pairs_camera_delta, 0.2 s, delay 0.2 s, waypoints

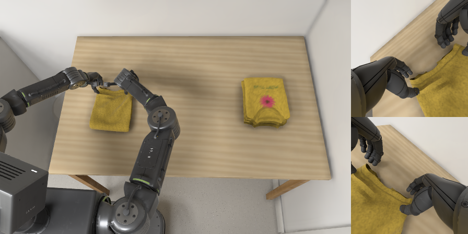R -222 -131 1287, -10 54 84, 1 -84 54, 36, tips 12 15 105, 18 64 105, 3 64 106, -10 64 102, -23 65 92. L -351 -135 1295, 15 55 82, -12 83 -54, 36, tips 13 -15 105, 18 -63 105, 3 -64 105, -10 -64 102, -23 -66 92. Base. Camera 1952, -4 -41 -91

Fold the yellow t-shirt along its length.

R: position x=+0 y=-5 z=+4 rotation rx=-0.5 ry=-0.5 rz=+0.2 grip=-10 thumb thumb_x=+1 thumb_y=+8 thumb_z=-1 index index_x=+0 index_y=-5 index_z=+0 middle middle_x=+0 middle_y=-6 middle_z=+0 ring ring_x=+0 ring_y=-6 ring_z=+0 little little_x=+0 little_y=-6 little_z=+0 | L: position x=+0 y=-5 z=+4 rotation rx=-0.7 ry=+0.2 rz=+0.0 grip=-17 thumb thumb_x=+1 thumb_y=-13 thumb_z=-2 index index_x=+0 index_y=+8 index_z=+0 middle middle_x=+0 middle_y=+6 middle_z=+0 ring ring_x=+0 ring_y=+6 ring_z=+0 little little_x=+0 little_y=+6 little_z=+0 | base forward=+1 left=+0 turn_left=+0.0
